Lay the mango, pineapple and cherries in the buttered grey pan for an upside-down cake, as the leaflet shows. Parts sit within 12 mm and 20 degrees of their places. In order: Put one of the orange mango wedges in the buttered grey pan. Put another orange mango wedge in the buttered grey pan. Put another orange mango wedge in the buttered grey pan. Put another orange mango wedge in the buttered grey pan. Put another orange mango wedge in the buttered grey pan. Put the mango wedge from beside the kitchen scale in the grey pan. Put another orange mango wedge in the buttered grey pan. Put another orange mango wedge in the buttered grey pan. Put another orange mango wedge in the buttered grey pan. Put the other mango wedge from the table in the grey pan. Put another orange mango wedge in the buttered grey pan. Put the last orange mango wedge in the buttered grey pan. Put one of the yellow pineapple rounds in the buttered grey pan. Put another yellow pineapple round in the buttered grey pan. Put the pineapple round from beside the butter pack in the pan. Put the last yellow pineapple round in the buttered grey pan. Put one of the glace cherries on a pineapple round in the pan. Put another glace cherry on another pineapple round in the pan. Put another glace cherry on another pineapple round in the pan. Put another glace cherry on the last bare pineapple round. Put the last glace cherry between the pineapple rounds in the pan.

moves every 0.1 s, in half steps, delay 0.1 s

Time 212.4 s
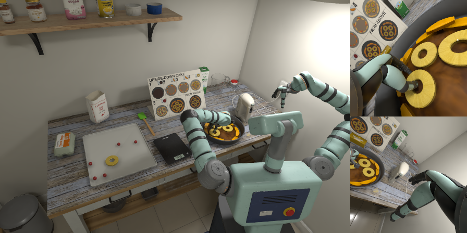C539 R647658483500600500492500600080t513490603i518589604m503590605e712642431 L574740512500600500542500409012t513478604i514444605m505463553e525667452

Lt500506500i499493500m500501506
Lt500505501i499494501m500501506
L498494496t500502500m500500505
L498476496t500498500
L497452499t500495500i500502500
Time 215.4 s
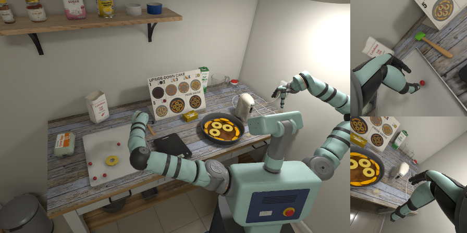C539 R646658483500600500491500600080t513490603i518589604m503590605e711642431 L449717475501600500550499414020t513484604i513438606m505464562e474665381

L415498433501496502500
L418500429500496500500
L419504429500496500500e500508478
L425512430499496503500
L435522437499496503500
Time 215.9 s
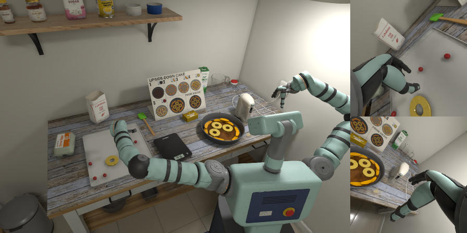C539 R646658482500600500491500600080t513490603i518589604m503590605e711642431 L425718457501600501553500415020t513484604i513438606m505464562e474666373

L453532452
L475534472500498500500
L491520487
hold
hold
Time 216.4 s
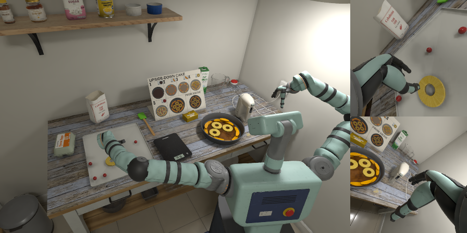C539 R646658483500600500492500600080t513490603i518589604m503590605e711643431 L416726448501600500555500416020t513484604i513438606m505464562e474667373

hold
hold
hold
L504496500
hold
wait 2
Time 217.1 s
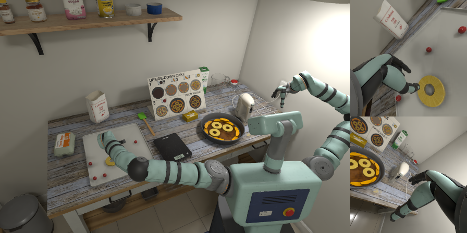C539 R646658483500600500492500600080t513490603i518589604m503590605e711642431 L416726448500600500555500416020t513484604i513438606m505464562e474667373

L504514498
L504534498
L504544498
L504546500t500498500i500502500
L502536499t500496499i500505499
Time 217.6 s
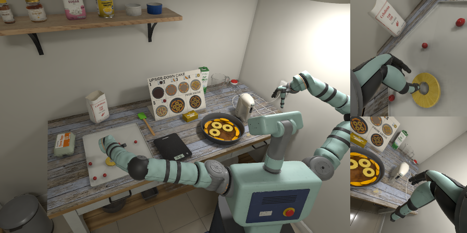C539 R646658483500600500492500600080t513490603i518589604m503590605e711642431 L417736448500600500555500416020t513483604i513438606m505464562e473667375

L501524497t500498500i500502500
L504510498
hold
hold
Lt500498500i500503500
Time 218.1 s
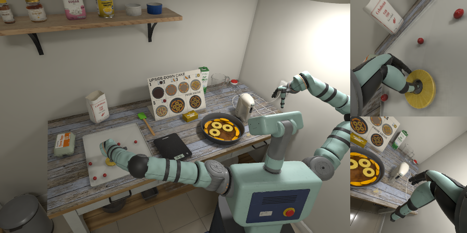C539 R646658482500600500492500600080t513490603i518589604m503590605e711642431 L417739448500600500555500416017t513482604i513440605m505464562e473668377

Lt500492500i500509500
Lt500498500i500504500
Lt500494499i501507499
Lt501490498i502512497m500500497
Lt501488497i502513496
hold
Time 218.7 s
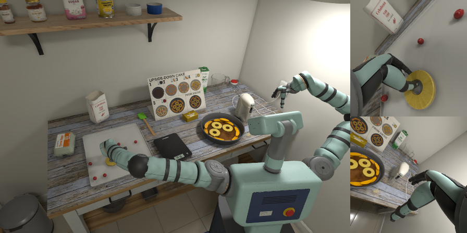C539 R646658483500600500492500600080t513490603i518589604m503590605e711642431 L417739448500600500555500416008t513475604i513446605m505464560e473668377

Lm500500497
hold
L501490497m500500497
L501482497
L502470499m500500497
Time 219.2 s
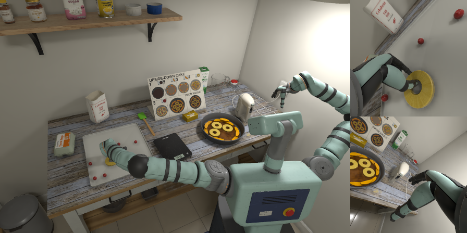C539 R646658483500600500492500600080t513490603i518589604m503590605e711642431 L416738448500600500555500416007t513475604i513447605m505464556e473668376

L504460498
L504456498
L504458498
L504474498m500499499
hold
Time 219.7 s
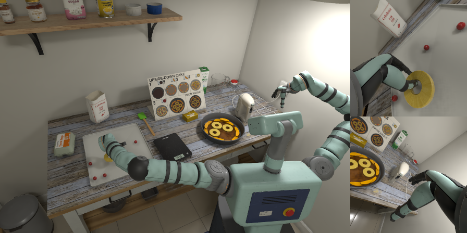C539 R646658482500600500492500600080t513490603i518589604m503590605e711642431 L417729448500600500555500416007t513475604i513447605m505463554e474667373

L501496497
hold
L504492498
L510472502500502500500
L520454508500506500500
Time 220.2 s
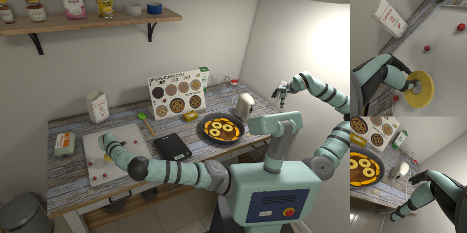C539 R646658483500600500492500600080t513490603i518589604m503590605e711643431 L417727448500600500554500416008t513475604i513447605m505463553e474667373

L544448521500512500500
L570450532500518500500e502502486
L587462539500524500500e501504488
L598476543500528500500
L603488545502528499500
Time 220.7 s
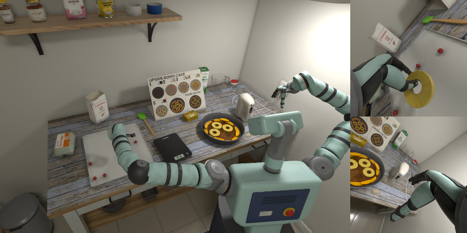C539 R646658483500600500492500600080t513490603i518589604m503590605e712642431 L433717456499600500540500408008t513475604i513447605m505463553e475667369

L603494545501528497500
L605496544499528498500
L606496543499530498500
L606498541501530497500
L605498539502528499500
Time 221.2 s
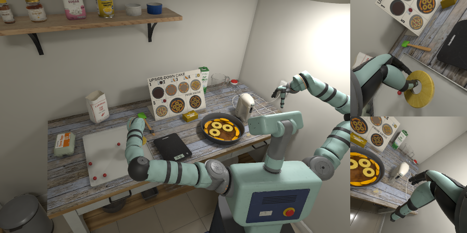C539 R646658483500600500492500600080t513490603i518589604m503590605e711642431 L464717469500600500512500401008t513475604i513447605m505463553e474665373

L606496537502528499500
L607496536499530498500
L607496536499530498500
L606498534499528498500
L606496534501528497500
